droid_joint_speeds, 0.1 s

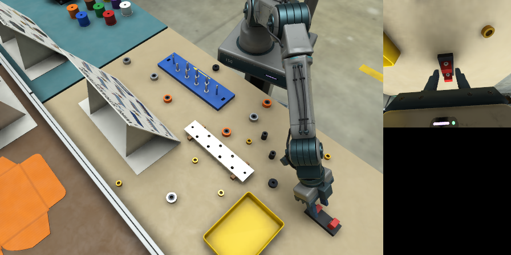R joints -32 55 3 64 27 41 121, 638 469 51, 13 49 -86, -96 28 1, 40. Torso joints 505. Base. Camera 1035 323 883, -45 -32 -83, -53 85 -4

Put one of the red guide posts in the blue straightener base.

[0.00, 0.01, 0.01, 0.02, 0.01, -0.03, -0.01, 0.64, 0.000, 0.000, 0.000, 0.00]
